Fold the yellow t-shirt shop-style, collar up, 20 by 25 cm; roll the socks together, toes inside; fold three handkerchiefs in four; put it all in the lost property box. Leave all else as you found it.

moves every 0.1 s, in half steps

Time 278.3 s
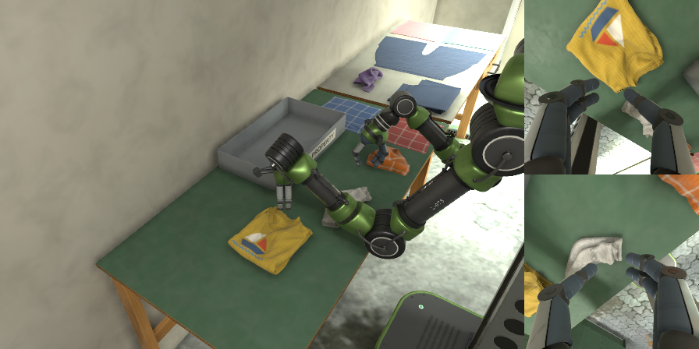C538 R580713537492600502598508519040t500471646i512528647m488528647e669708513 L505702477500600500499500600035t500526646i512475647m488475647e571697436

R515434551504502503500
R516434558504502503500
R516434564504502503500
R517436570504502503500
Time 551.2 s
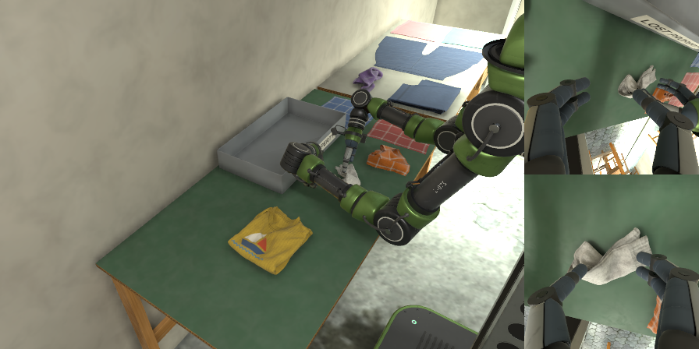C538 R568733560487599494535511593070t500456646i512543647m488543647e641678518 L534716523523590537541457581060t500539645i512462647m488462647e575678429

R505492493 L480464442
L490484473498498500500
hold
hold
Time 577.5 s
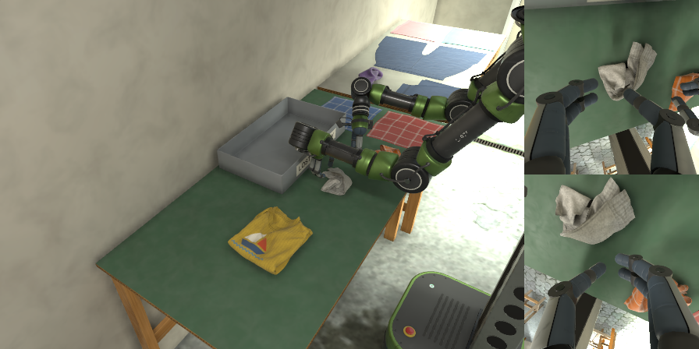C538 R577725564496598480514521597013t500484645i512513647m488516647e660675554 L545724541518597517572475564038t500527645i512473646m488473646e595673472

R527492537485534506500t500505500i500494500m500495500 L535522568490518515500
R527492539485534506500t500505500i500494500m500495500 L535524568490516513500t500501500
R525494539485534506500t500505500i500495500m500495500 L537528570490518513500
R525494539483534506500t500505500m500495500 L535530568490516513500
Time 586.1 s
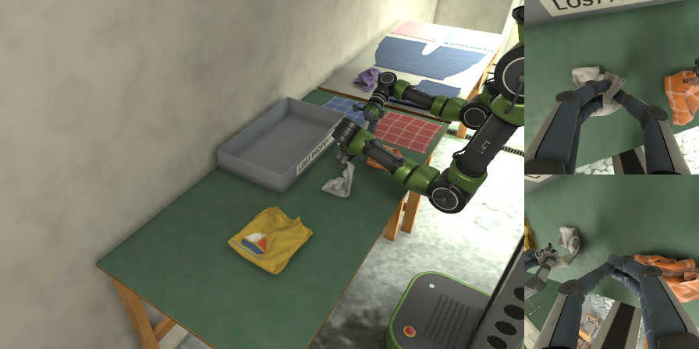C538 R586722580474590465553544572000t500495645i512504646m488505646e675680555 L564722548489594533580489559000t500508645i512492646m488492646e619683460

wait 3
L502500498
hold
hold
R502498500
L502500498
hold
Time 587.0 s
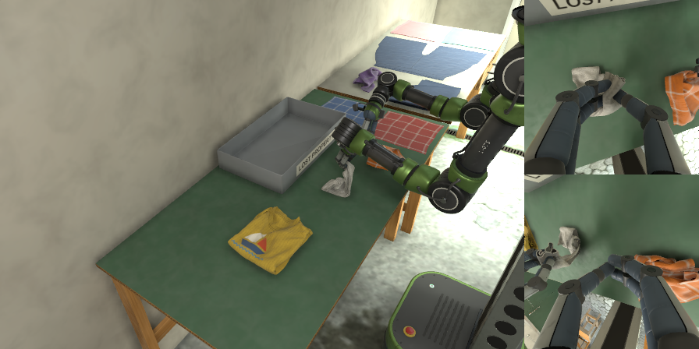C538 R586722580474590465553544573000t500495645i512504646m488505646e675680555 L564723548489594533580489559000t500508645i512492646m488492646e619683460

hold
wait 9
R473504475498502502500 L503500490504500498500
R443510451496502502500 L503502479506498497500
R423516433494502503500 L506504471507498495500
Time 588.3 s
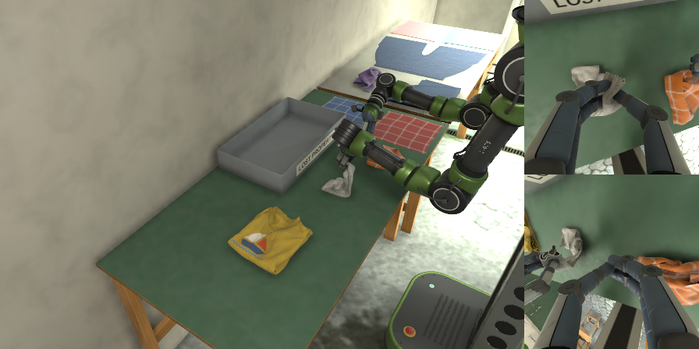C538 R583723578473590464554545572000t500495645i512504646m488505646e674680555 L564723547490593534580487559000t500508645i512492646m488492646e619683459

R418518428496502502500 L506504467509498495500
R425520431497504504500 L506504467509500493500
R431522434497504504500 L506504469509500493500
R442522441495504505500 L506502469509500495500
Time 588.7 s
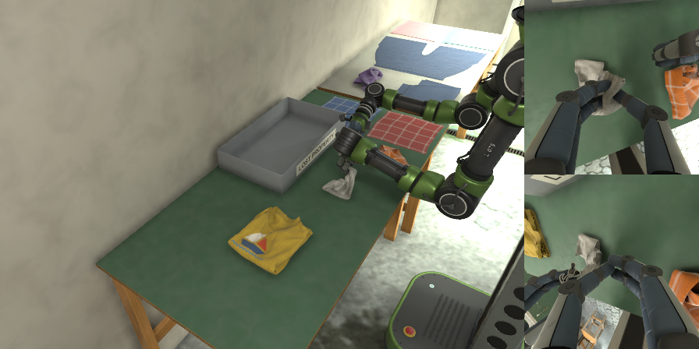C538 R570727567471588463554547570000t500495645i512504646m488505646e669678554 L565724542493592539579482558000t500508645i512492646m488492646e622684455

R450524444495504505500 L508504469509498495500
R459526447 L508504469509498495500
R463528448500502502500 L506504471507498495500
R470528454502500500500 L505502479505500495500
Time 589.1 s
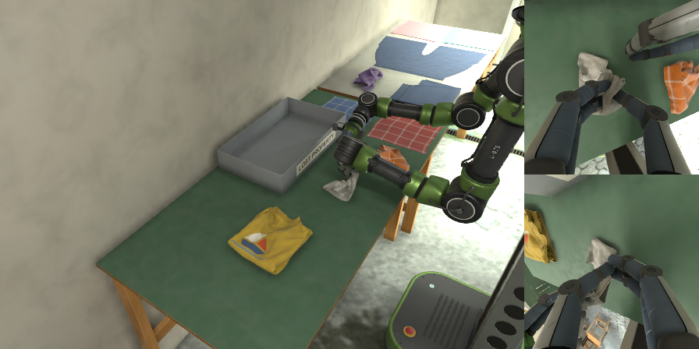C538 R562731558469587461554549568000t500495645i512504646m488505646e665677553 L566724537495590543578476558000t500508645i512492646m488492646e625684452

R474530455504500498500
R479532462504500498500 L501500496
R484534470
R489534477504500498500
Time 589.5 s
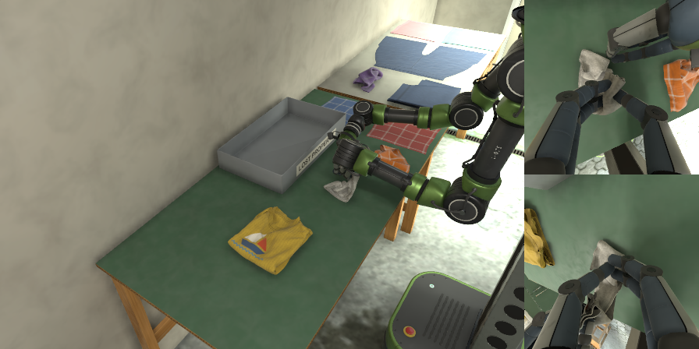C538 R558736551471588463555547569000t500495645i512504646m488505646e661676551 L566725535496589545578474557000t500508645i512492646m488492646e626684451

R494534483504500498500
R496534486506500497500
R500534488506500497500
R501530494i500496499
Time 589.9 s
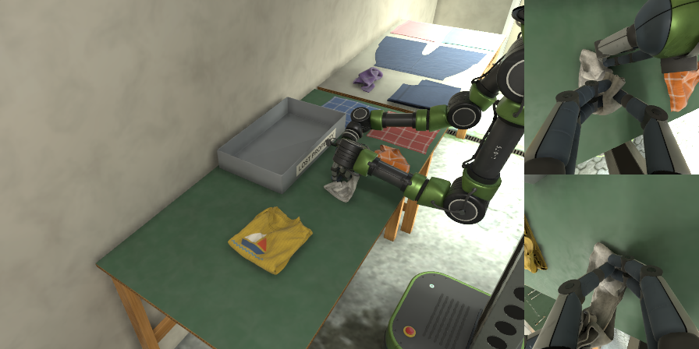C538 R557742549472589465556545570000t500495645i512504646m488505646e659675551 L566725535496589545578475557000t500508645i512492646m488492646e626684451

R502526498t500505498i500493498m500496499
R502518500t500508496i500490496m500493497
hold
Rt500509495i500491496
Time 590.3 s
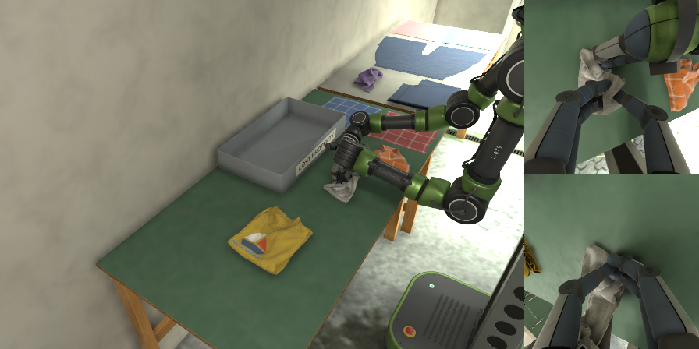C538 R556746549473590466556544570000t500496644i512502646m488503645e658674551 L566725535496589544578475557000t500508645i512492646m488492646e626684451

Rt500508496
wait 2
R502490502500504500500 L501498496500502500500
R506482503500510500500 L501500492500506500500
R515474504500520500500 L500500488500508500500
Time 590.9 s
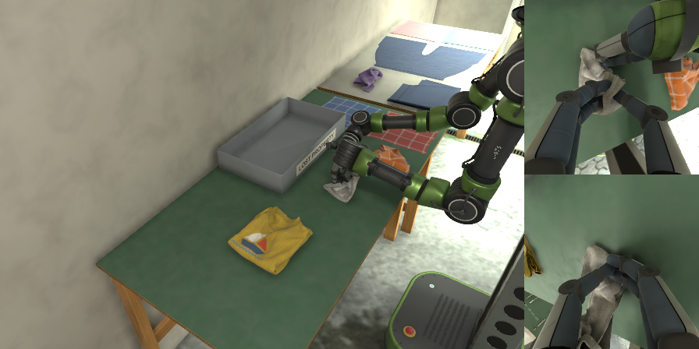C538 R557745549472590466557544569000t500496644i512502646m488503645e659675551 L566725535497590544578475557000t500508645i512492646m488492646e626684452

R523474503500530500500 L502500488500508500500
R528482496500536500500 L502498486500508500500
R527494490500538502500 L502498488500508498500
R521508487500532502500 L501498490
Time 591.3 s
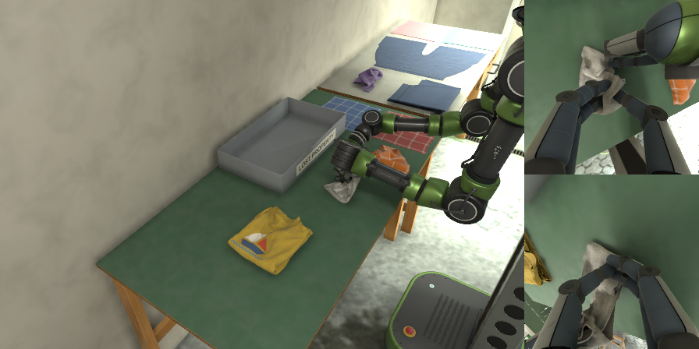C538 R560742549466590473570544556000t500496644i512502646m488503645e670680546 L566725533500590545581474553000t500508645i512492646m488492646e625684452

R512520486500526502500
R505524491500516500500i500495497 L500500498500502500500
R503524496i500492496
R502516498
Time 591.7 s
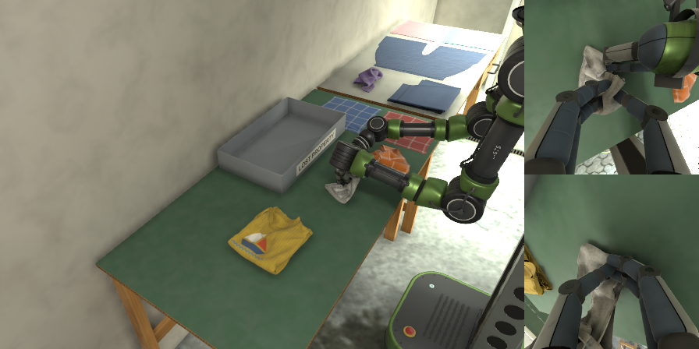C538 R561746548464590476575544550000t500496644i512502646m488503645e674681544 L566725532500590545582474552000t500508645i512492646m488492646e624684452

hold
hold
hold
hold
hold
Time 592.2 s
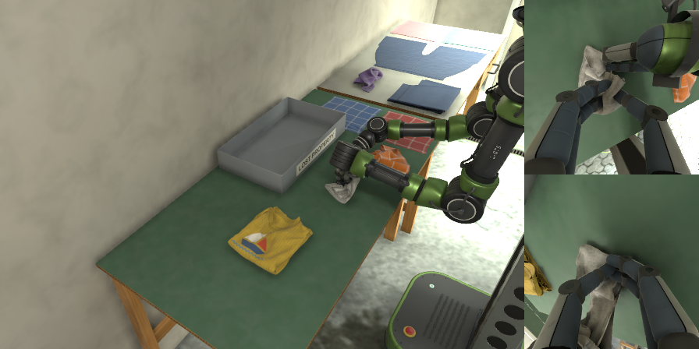C538 R561746548463590476575544550000t500496644i512501646m488502645e674681544 L566725532500590545582474552000t500508645i512492646m488492646e624684452

R506504497 L491494507497504494500
R510504497 L482488514494506487500
R513506494 L472486520491508481500
R513504494 L469488522491510479500
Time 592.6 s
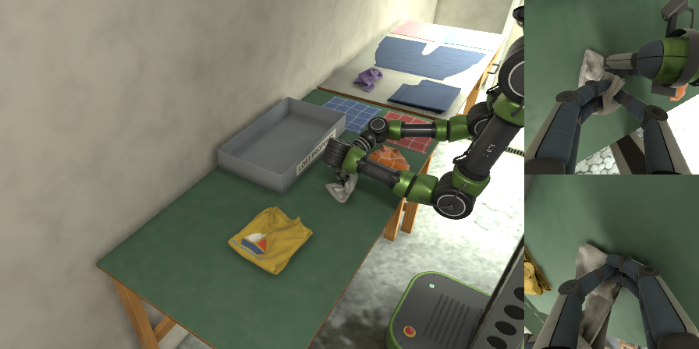C538 R562746547463590476575544550000t500496644i512501646m488502644e675681543 L563724534508591542581470550000t500508645i512492646m488492646e619683456

R515504494 L469492522491510479500
R517504494 L473494522491510479500
R517504494 L475498521489510481500
R517504494 L477500523490508483500
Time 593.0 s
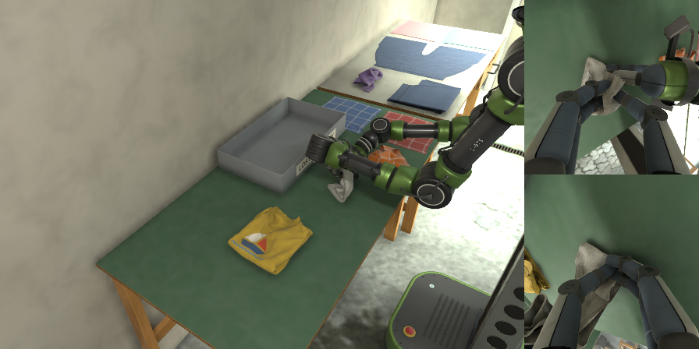C538 R564746547463590476575544550000t500496644i512501646m488502644e677682543 L559723538521591536580463547000t500508645i512492646m488492646e607680463

R515504494 L481506527490508487500
R515504494 L484510530490508487500
R517504494 L488514532489508489500
R517504494 L490516532489508489500
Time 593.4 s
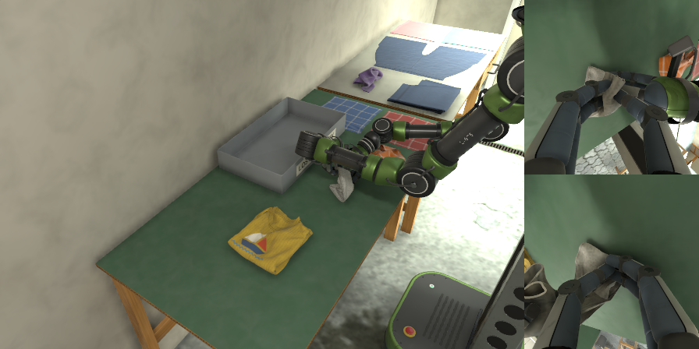C538 R566746546463590476575544549000t500496644i512501646m488502644e679682542 L556725542528591530579460546000t500508645i512492646m488492646e598675469

R517504494 L492518529489506493500
R515504494 L495522527491506495500
R515504494 L495526527492504499500
R517504494 L497530525492504501500
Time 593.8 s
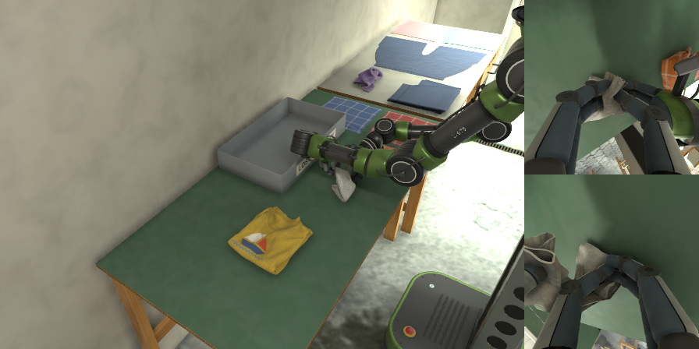C538 R568746545463590476575544549000t500496644i512501646m488502644e681683541 L555729547533592523580460545000t500508645i512492646m488492646e592671475

R517504494 L497532523490504501500
R515504494 L499532520490504501500
R511504494 L498532518491502505500
L498534518491500509500
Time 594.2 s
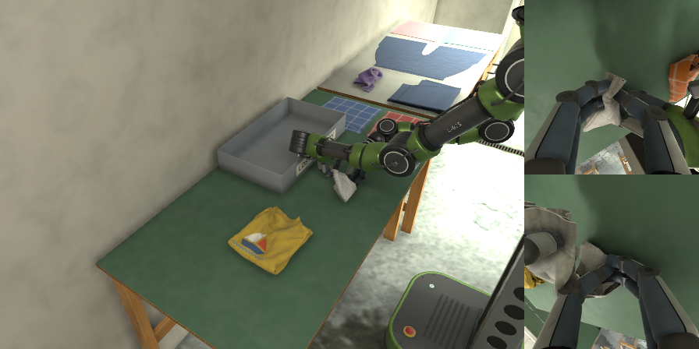C538 R569746545463590476575544549000t500496644i512501646m488502644e683683541 L554735551532593518581464546000t500508645i512492646m488492646e588667481

L498534516492500513500
L498536514492500515500
L498536512492500515500
L498534512494500515500
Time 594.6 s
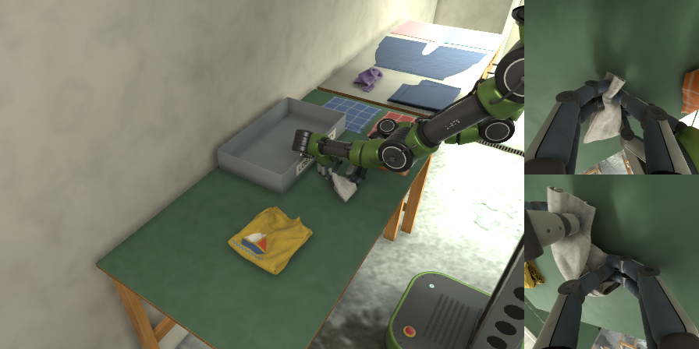C538 R569746545463590476575544550000t500496644i512501646m488502644e683683541 L553741553524596513584472547000t500508645i512492646m488492646e588665484

L497524508495500511500
hold
hold
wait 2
L501500504499500504500
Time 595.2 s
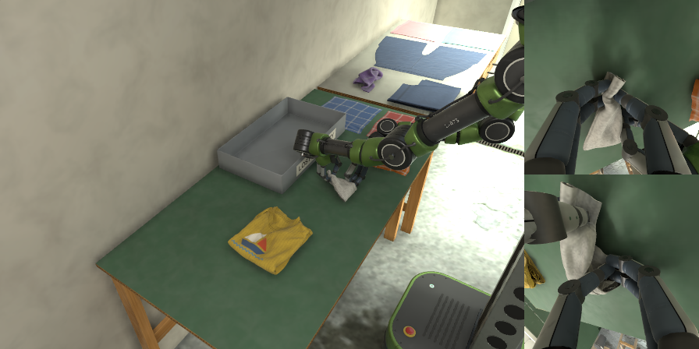C538 R569746545463590476575544550000t500496644i512501646m488502644e683683541 L553743554521597512585476548000t500508645i512492646m488492646e588664485

L499502508495500509500
L496502513494500513500
L496500515492500515500
L494500515492500515500
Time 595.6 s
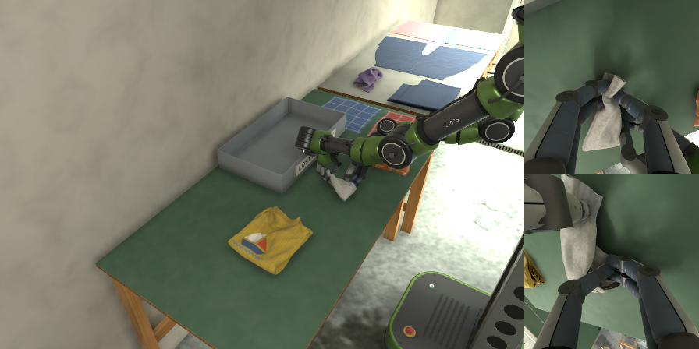C538 R569746545463590476575544549000t500496644i512501646m488502644e683683541 L552744555516598509585481548000t500508645i512492646m488492646e589664487

L496500513492500515500
L497500508
hold
hold
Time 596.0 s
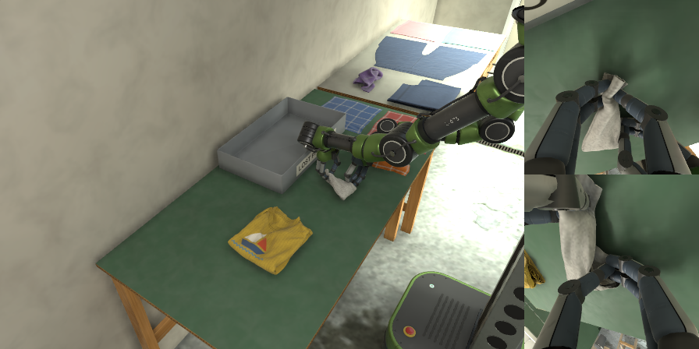C538 R569746545463590476575544549000t500496644i512501646m488502644e683683541 L551744557509599505587489549000t500508645i512492646m488492646e590664488

hold
Lt500489495i500509496m500509496
Lt500496497i500503498m500502498
Lt500510500i500490500m500490500
Lt500520500i500481500m500482500
Lt500522501i500480500m500481500
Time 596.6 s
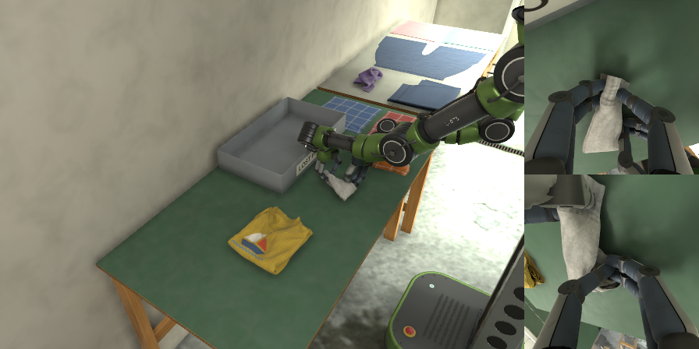C538 R569746545463590476575544549000t500496644i512501646m488502644e683683541 L551744557509599505587490549014t500515645i512485646m488484646e590664488

Lt500515501i500487501m500487501
Lt500506500i500494500
Lt500501500
hold
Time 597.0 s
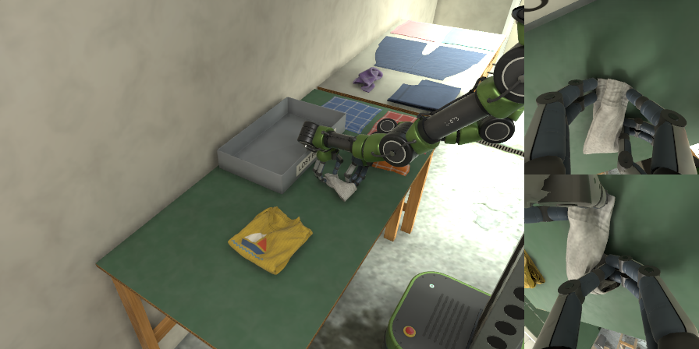C538 R569746545463590476575544550000t500496644i512501646m488502644e683683541 L551744557509599505587490549041t500529645i512472646m488472647e590664488

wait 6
L502488500
L502476498500498500500
L499464490500488500500
L497458480500478498500
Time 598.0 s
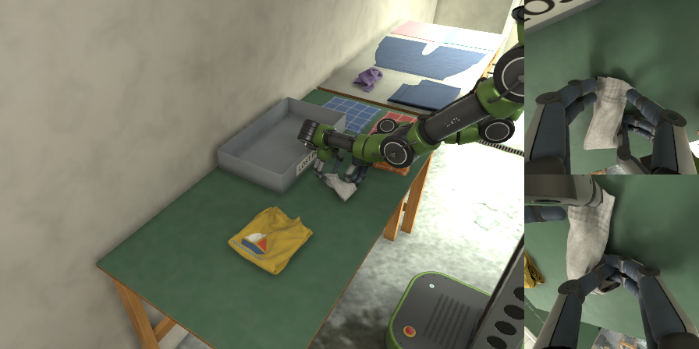C538 R569746545463590476575544550000t500496644i512501646m488502644e683683541 L551741557509599505586490550041t500529645i512472646m488472647e591665487

L495456474502468498500
L496456472502464498500
L497458474504462498500
L499462474502462498500
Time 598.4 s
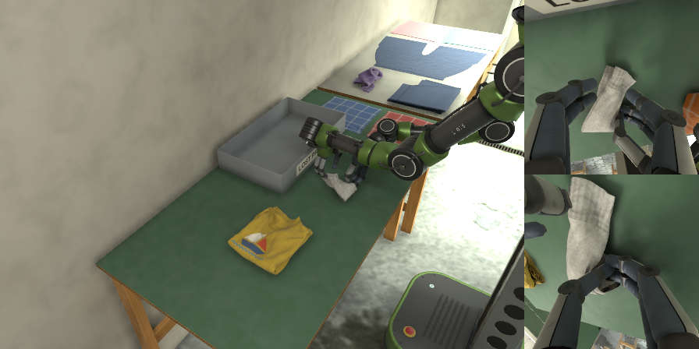C538 R569746545463590476575544550000t500496644i512501646m488502644e683683541 L550735553509599508575488565041t500529645i512472646m488472647e596671480

L499468474502464498500
L501476476502464498500
L503484477499462496500
L503488479497458492500
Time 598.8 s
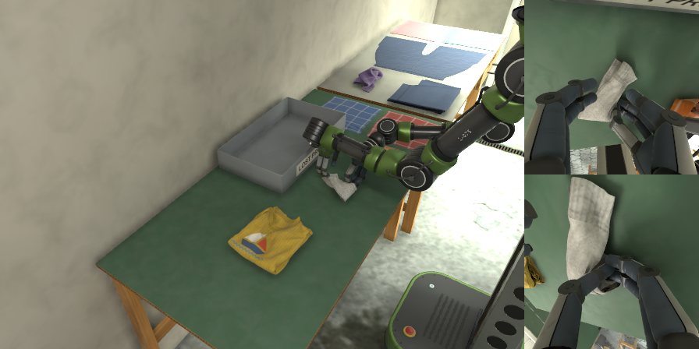C538 R569746545463590476575544550000t500496644i512501646m488502644e683683541 L550730550508599510562487577041t500529645i512472646m488472647e601675474

L504490481495458491500
L504492481493458491500
L506494481493458491500
L507494479493456491500
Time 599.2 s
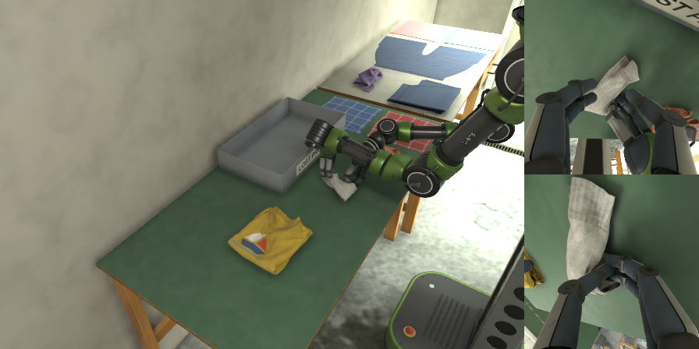C538 R569746545463590476575544550000t500496644i512501646m488502644e683683541 L550729546511599509538487591041t500529645i512472646m488472647e604677470

L507494479493456491500
L507494479493456491500
L508494481493458489500
L510496481493458489500
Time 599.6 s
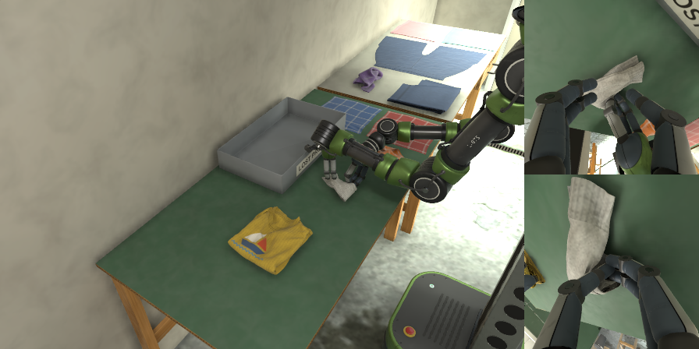C538 R569746545463590476575544550000t500496644i512501646m488502644e683683541 L551728543515599508514490598041t500529645i512472646m488472647e608679467

L510496483493458491500
L510496483493456491500
L512496482493456491500
L512496482493456491500
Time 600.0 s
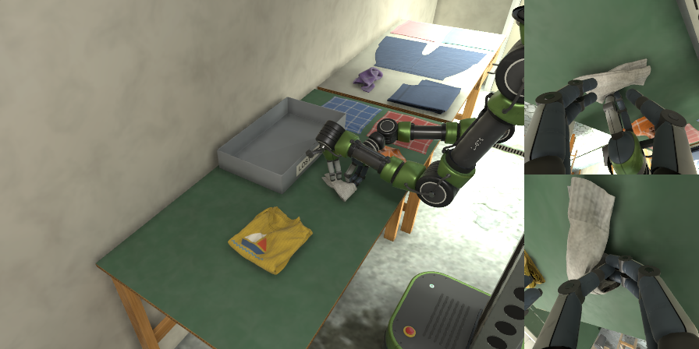C538 R569746545463590476575544550000t500496644i512501646m488502644e683683541 L553728540518598508489494599041t500529645i512472646m488472647e611681464

L516498484493458489500
L514498486495460491500
L511498491495472493500
L507500493498484496500
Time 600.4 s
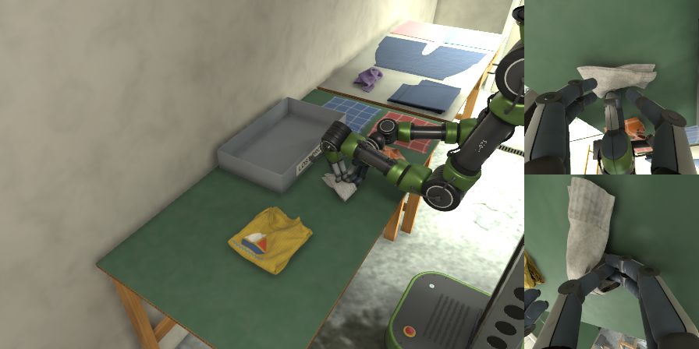C538 R569746545463590476575544550000t500496644i512501646m488502644e683683541 L555728538522597509467498595041t500529645i512472646m488472647e615682461

hold
hold
hold
R506504499497500504500 L509518509496500499500
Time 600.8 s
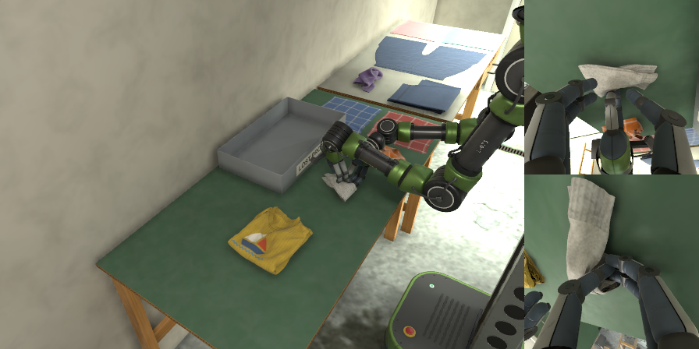C538 R569746545463590476575544550000t500496644i512501646m488502644e683683541 L555728538522597509465499594041t500529645i512472646m488472647e615682461

R506504499493500509500 L514536518493498495500
R506504499492500513500 L517548524489498493500
R506504499490500515500 L517550522489496493500
R506504499492500513500 L514544516491498495500
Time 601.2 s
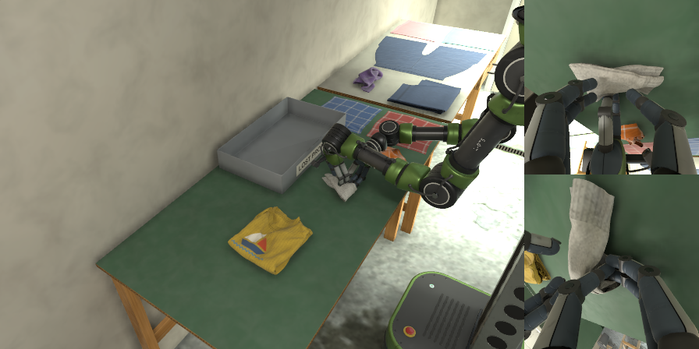C538 R570746545457586472572552547000t500496644i512501646m488502644e684684540 L557735541526597504464505593041t500529645i512472646m488472647e614681464

R504504499491500511500 L511540511
R504504499 L509532505
L508530503
L508526501
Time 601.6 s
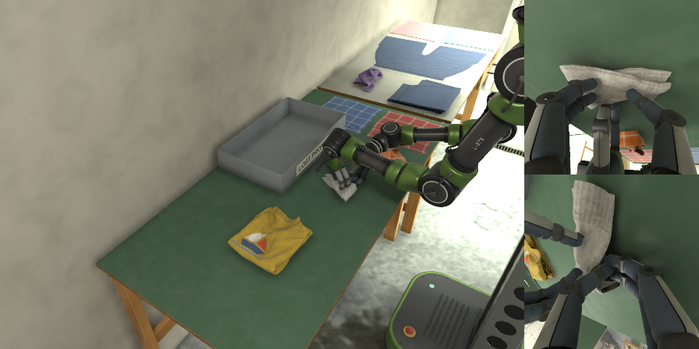C538 R570746545454583469570556545000t500496644i512501646m488502645e685684541 L559741542527596503464507593041t500529645i512472646m488472647e613681465

L506524501
L504520499
L502518500
L502516500m500501499
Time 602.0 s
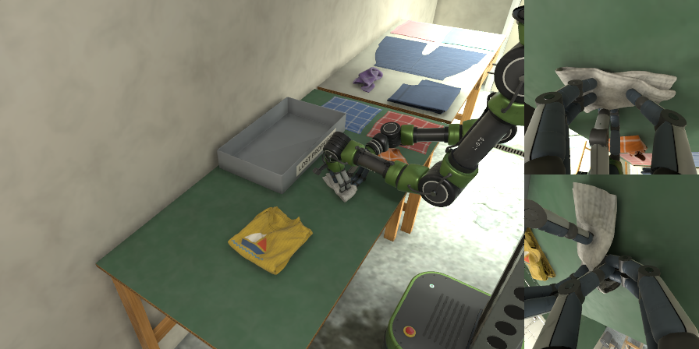C538 R570746545453583469570556545000t500496644i512500646m488502645e685684541 L559744542526596503464507593041t500529645i512472646m488471647e613681465

L502514500
L502512500i500501500
Li500500501
Lt500496499i500503500m500503500
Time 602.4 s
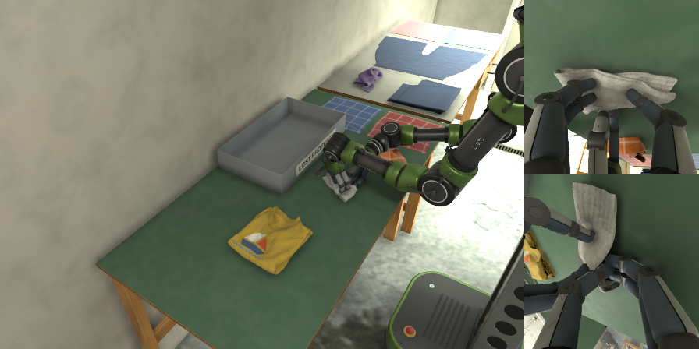C538 R570746545453583469570556545000t500496644i512500646m488502645e685684541 L559745542527596503464508593041t500529645i512471646m488471646e613681465

Lt500492498i500506499m500506499
L504510498t500490498i500508499m500508499
hold
Lt500497500i500505500
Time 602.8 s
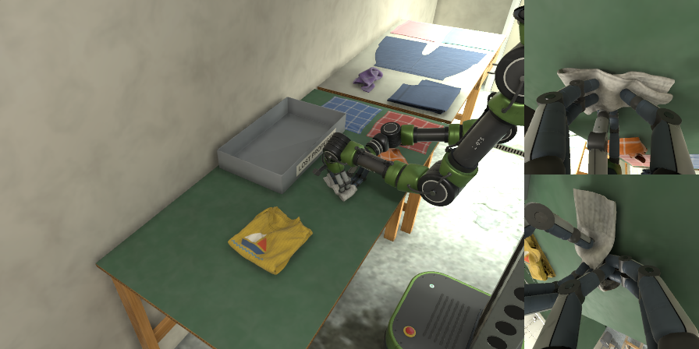C538 R570746545453583469570556545000t500496644i512500646m488502645e685684541 L559745542527596502464508593028t500520643i512475645m488475645e613681465

Lt500500501
R502502500 Lt500503501i500502501m500502501
R504496499 Lt500503501i500501501
R508488503
R517478510 Lt500502501i500501501m500502501
R526470517500498502500
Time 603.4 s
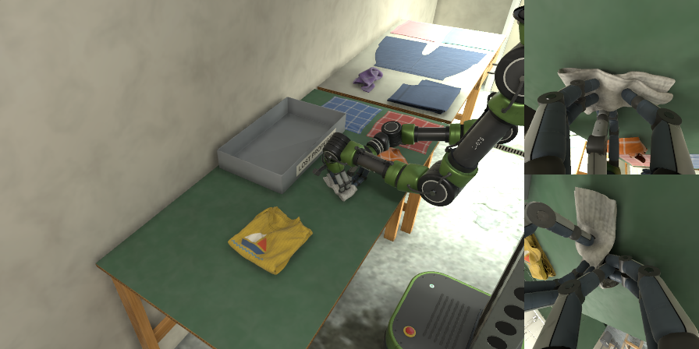C538 R571745545454583469570555546000t500496644i512501646m488502645e686684540 L559745542527596502464508593031t500523645i512475646m488475646e613681465

R540458529 Lt500502501i500500501
R550448540 Lm500501500
R557442551503498496500 Lt500501500
R558442557507498489500
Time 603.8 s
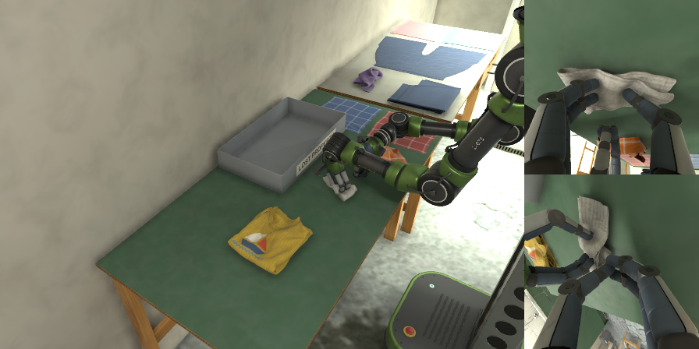C538 R578738551453583469569556546000t500496644i512501646m488502645e692684539 L559745542527596502464508593033t500524645i512475646m488474646e613681465

R559442563510496485500i500495497
R557442565512496484500
R557442565512494484500
R559444565512494482500t500502499i500498499m500499500
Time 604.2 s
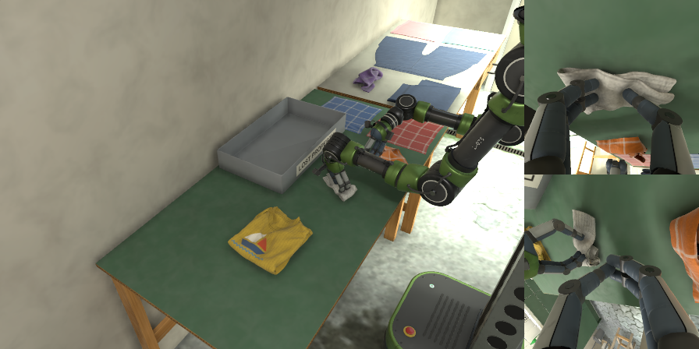C538 R588728561461588473572547551000t500496644i512502646m488503645e695684538 L559745542527596502464508593033t500524645i512475646m488474646e613681465

R559444565512494482500t500501500i500500499m500501500
R557442567512496482500t500499500
R557442567512496484500m500501500
R557442565512496484500i500499500
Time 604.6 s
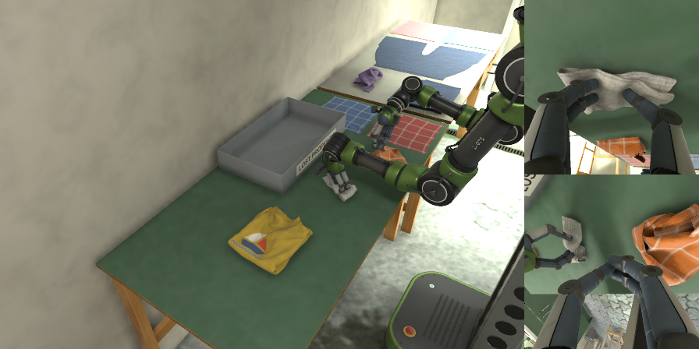C538 R597719572470593478574537556000t500495644i512503646m488504645e693684539 L559745542527596502464508593033t500524645i512475646m488474646e613681465

R557442565512494482500t500501500
R554446562512494482500
R540460545m500499500
hold
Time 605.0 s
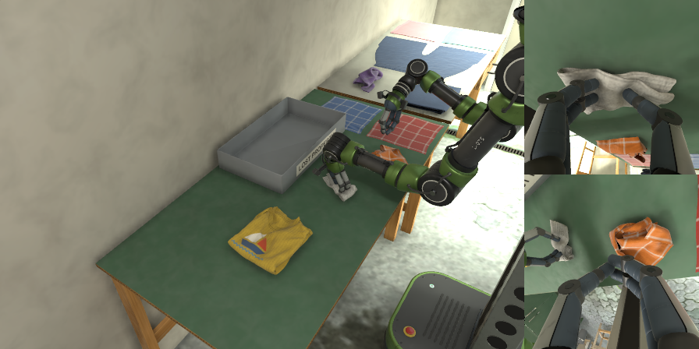C538 R606711581478596483575528559000t500495644i512503646m488504646e691684543 L559745542527596502464508593033t500524645i512475646m488474646e613681465

hold
hold
hold
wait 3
R498498498
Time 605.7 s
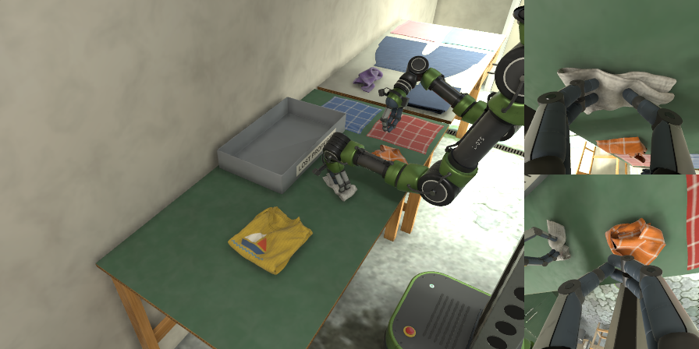C538 R607710583480597484576526560000t500495644i512503646m488504646e690684543 L559745542527596502464508593033t500524645i512475646m488474646e613681465

hold
hold
R500500500
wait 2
L504508498497500506500
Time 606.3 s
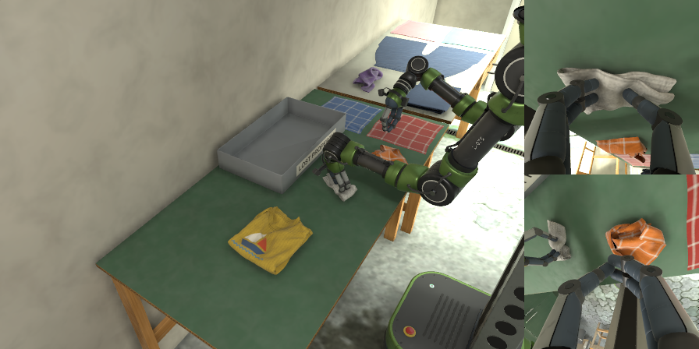C538 R607710583480597484576526560000t500495644i512503646m488504646e690684544 L559745542526596502464508593033t500524645i512475646m488474646e613681465

L504508498491500511500
L506508499486502516500
L506508499482502516500
L506508499482502518500
